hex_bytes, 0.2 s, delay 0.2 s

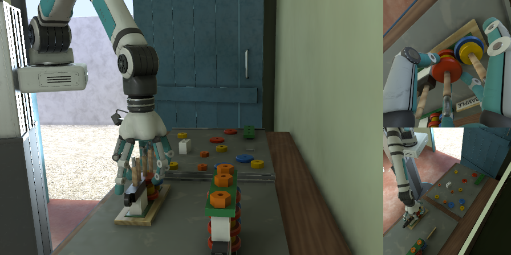R -114 278 770, 0 100 0, 99 0 -15, 52, tips 0 -33 146, 89 -29 145, 20 27 146, -19 28 146, -90 -29 145. Base. Camera 358, -1 22 98, 100 3 0

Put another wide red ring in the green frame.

7FB7FC807800800800C43800800800800800800800800800800800800800800800800800800
